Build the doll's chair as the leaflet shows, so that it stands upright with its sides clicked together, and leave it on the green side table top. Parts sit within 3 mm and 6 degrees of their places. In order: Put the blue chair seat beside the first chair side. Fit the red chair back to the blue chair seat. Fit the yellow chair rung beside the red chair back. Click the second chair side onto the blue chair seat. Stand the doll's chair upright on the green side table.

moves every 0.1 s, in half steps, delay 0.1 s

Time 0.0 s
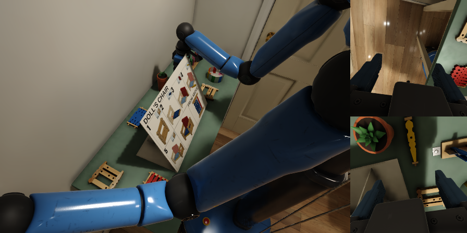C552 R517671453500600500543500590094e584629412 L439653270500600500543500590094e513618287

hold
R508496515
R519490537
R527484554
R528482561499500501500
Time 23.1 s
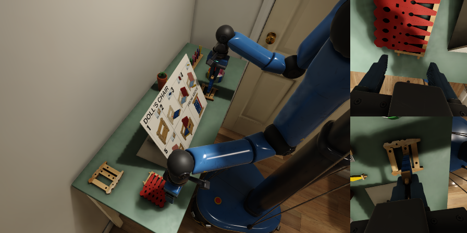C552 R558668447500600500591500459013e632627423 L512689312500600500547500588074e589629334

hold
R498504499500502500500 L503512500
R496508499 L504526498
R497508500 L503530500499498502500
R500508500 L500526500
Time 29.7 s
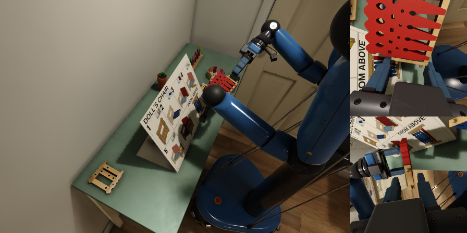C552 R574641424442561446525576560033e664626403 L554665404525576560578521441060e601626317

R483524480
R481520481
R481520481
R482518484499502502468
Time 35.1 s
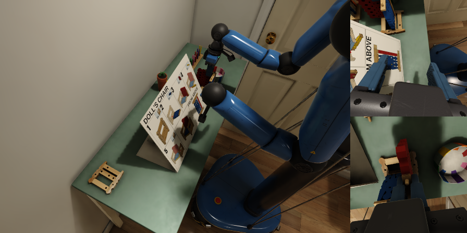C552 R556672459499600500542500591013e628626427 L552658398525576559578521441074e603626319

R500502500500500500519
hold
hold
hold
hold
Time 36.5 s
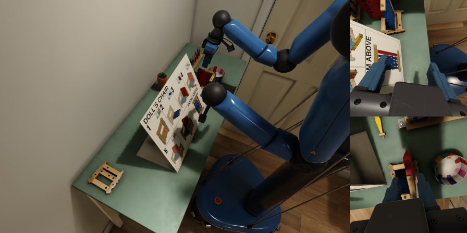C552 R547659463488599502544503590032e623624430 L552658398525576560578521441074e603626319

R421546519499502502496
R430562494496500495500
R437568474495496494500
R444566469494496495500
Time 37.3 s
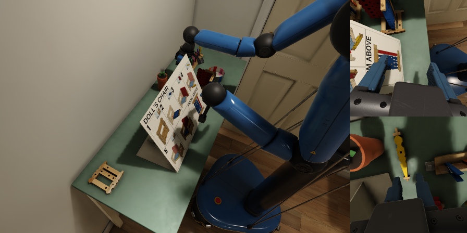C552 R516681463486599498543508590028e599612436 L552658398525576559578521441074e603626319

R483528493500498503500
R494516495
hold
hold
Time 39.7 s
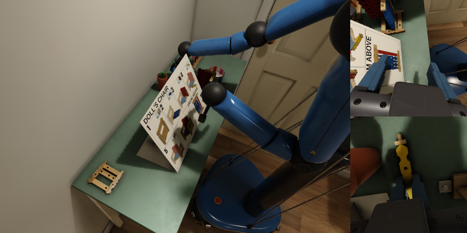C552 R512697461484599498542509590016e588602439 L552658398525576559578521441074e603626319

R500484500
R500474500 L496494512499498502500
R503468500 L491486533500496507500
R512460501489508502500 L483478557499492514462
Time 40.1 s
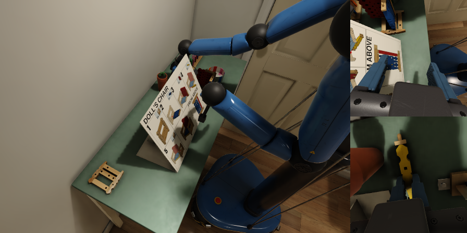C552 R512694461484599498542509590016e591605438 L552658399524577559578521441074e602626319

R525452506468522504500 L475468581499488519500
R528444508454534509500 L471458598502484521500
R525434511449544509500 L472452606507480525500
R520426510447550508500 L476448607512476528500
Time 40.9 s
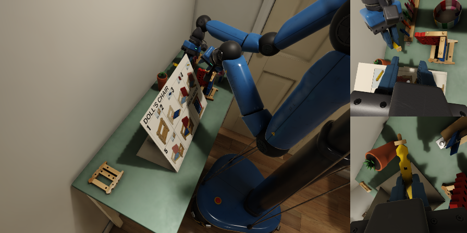C552 R521666464460581457575555536016e610616444 L541639440479571567578553467036e583629333

R542404514448534514500 L495458561516484522500
R539414511457526511500 L496474536512490514500
R530434507468518509500 L498488513
R518460503481510506500
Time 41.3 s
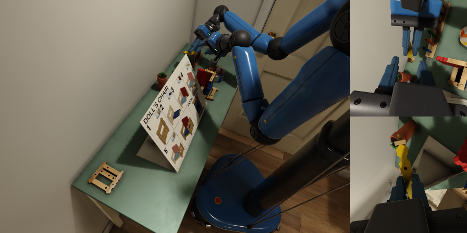C552 R530645467441558444573568494016e621620444 L540629454461558571571568483036e581628342

R507484500
R500496500497502500500
hold
hold
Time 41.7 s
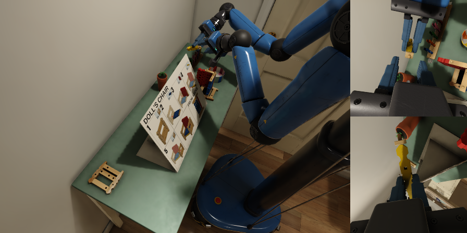C552 R532640467437552442571569484016e624621444 L540629454460558571571568484036e581628342

L495510511499500502500
L489520522499498502500
L485522527
L487520525
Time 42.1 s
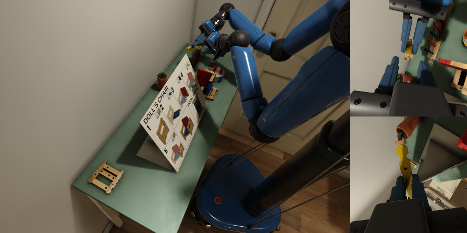C552 R533640468437552442571569484016e624621444 L538631457460558571571569484036e580628344

L486520522
R500500500 L487516521500500500464
L493510512
hold
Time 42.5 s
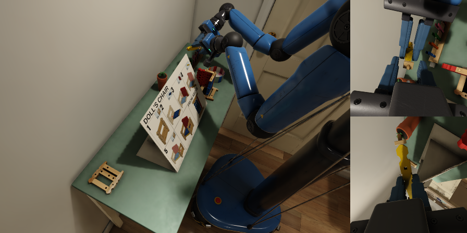C552 R532640468437552442571569484016e624621444 L535636462459558571571569484036e579627348

L501498498
hold
hold
hold
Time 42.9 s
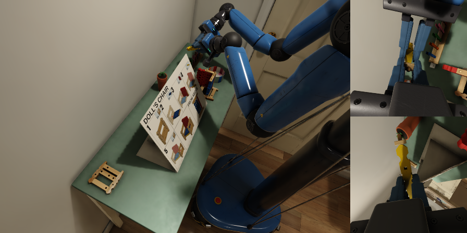C552 R532640468437552442571569484016e624621444 L535636463459558571571569484016e579627348

hold
R500500500500500500513
hold
hold
hold
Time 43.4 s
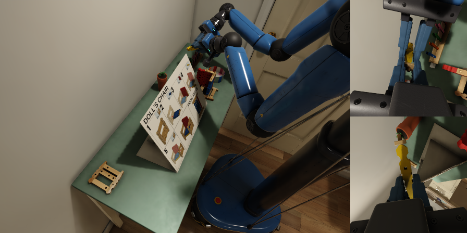C552 R532640468437552442571569484025e624621444 L535636463459558571571569484016e579627348

R502498501
R513490509
R523480519
R525478523
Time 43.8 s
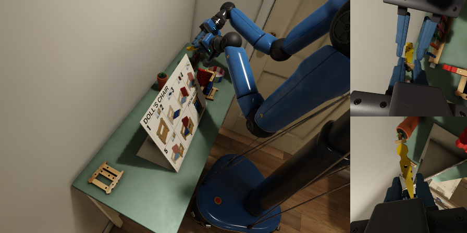C552 R534639469437552442571569484029e624621444 L535636463459558571571569484016e579627348

R523482522 L503500500500500497500
R513490512 L506510499497494483500
R503496502 L508518499496488468500
L514526501494482454500
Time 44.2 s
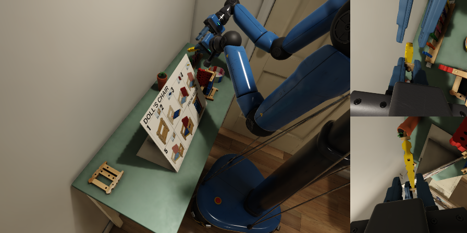C552 R538635473437552442571569484029e625621446 L536638463463562569577562486016e579627349

L522532501493478442500
R500500500 L531528505489476437500
L540524507486474435500
L548518505482470437500
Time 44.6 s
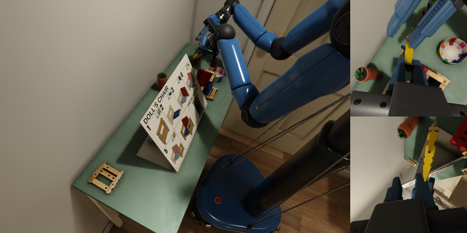C552 R538635473437552442571569484029e625621446 L542644463483579559598522499016e576625356

L556514501475468442500
L565510496469464448500
L573506489464462451500
L580508479460458460500
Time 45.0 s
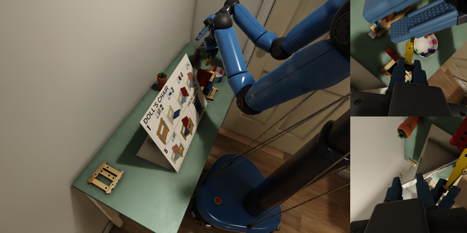C552 R538635473437552442571568484029e625621446 L555647463507591540595481526016e573621366

L581514470457452471500
L565528456457446484500
L539544444460442498500
L503558438467442508500
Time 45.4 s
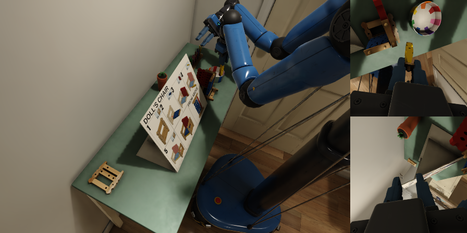C552 R538635473437552442571569484029e625621446 L570652455514598514573480565016e575619372

L475562439474448515500
L464552451484460515500
L468536469493472512500
L482518487498484506500
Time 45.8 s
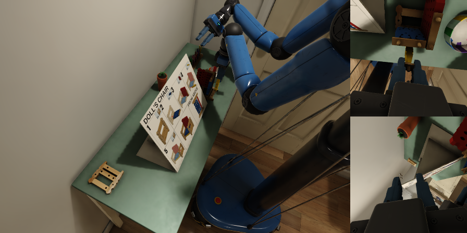C552 R538635473437552442571569484029e625621446 L565664443502600500546499589016e577622367

L495506496
hold
hold
hold
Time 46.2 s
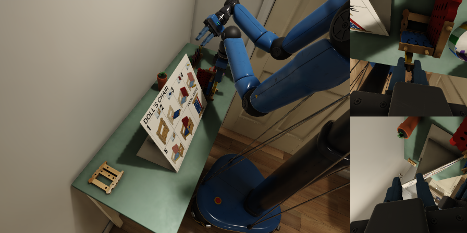C552 R538635473437552442571569484029e625621446 L564666442500600499542500591016e577622365

L500498500
L497500500
L496506502
L496508502
L497506500
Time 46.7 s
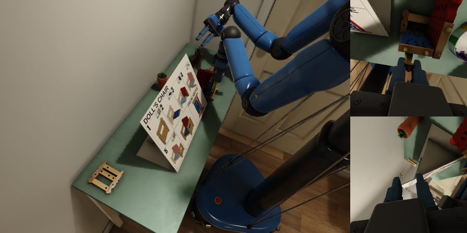C552 R538635473437552442571569484029e625621446 L563667443500600500542500591016e577622366

L500506500
L501510498
L500512500
L500512500
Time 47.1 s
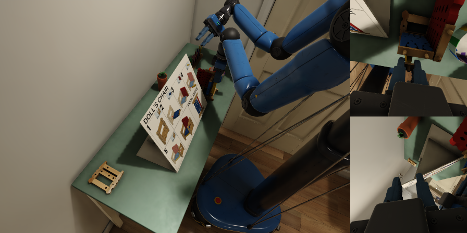C552 R538635473437552442571569484029e625621446 L563668443500600500542500591016e577622365

L500508500
hold
hold
hold
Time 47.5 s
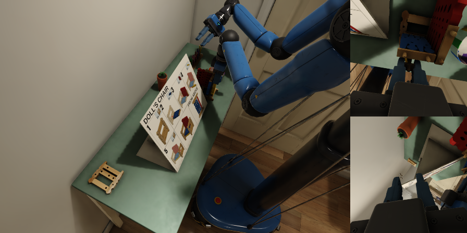C552 R538635473437552442571569484029e625621446 L563670443500600500542500591016e577622365

hold
hold
hold
L500500500500500500520
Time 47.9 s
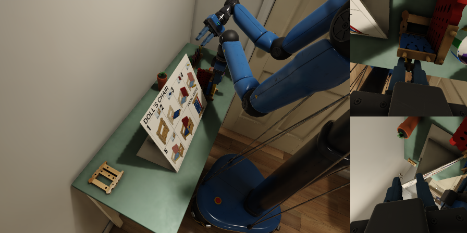C552 R538635473437552442571569484029e625621446 L563670443500600500542500591016e577622365

hold
hold
hold
L501496498
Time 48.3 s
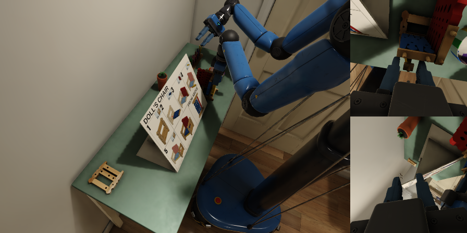C552 R538635473437552442571569484029e625621446 L563670443500600500542500591036e577622365

L501478498
L500456500
L493440510503510500500
L482432521508520499540
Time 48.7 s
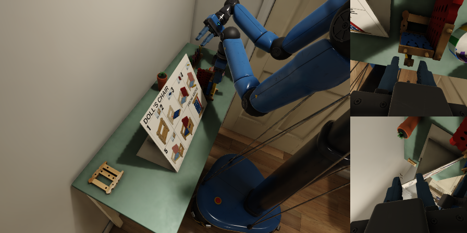C552 R538635473437552442571569484029e625621446 L563665443500600500542500591036e577622366

L466424537514534498540
L449420549518550499540
L435418552522556501540
L427420546524556505536
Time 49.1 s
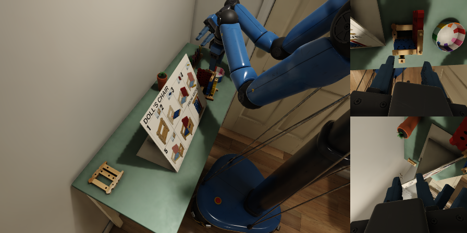C552 R538635473437552442571569484029e625621446 L556649451503599510564491576058e573619372

L418424534523554509500
L412430522522552511500
L404442506517546510500
L397456492514538508500
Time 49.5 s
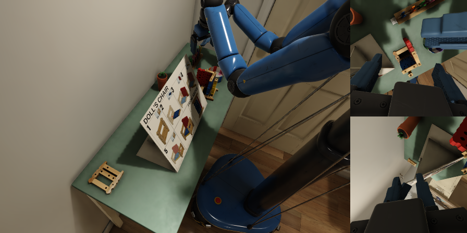C552 R538635473437552442571569484029e625621446 L538632459505597525590485541094e563613379

L396476473511526505500
L396492459505516504500
L400508447502508501500
L407518437500502497500
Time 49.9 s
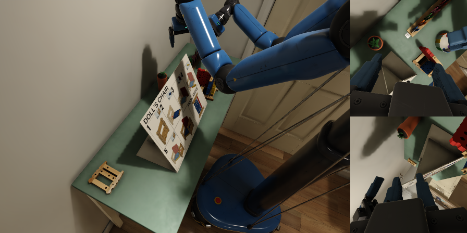C552 R538635473437552442571569484029e625621446 L514626453507595532597486519094e551609378

L414526427496498495500
L420528424496494495500
L426532418498492493500
L431534415496492492500
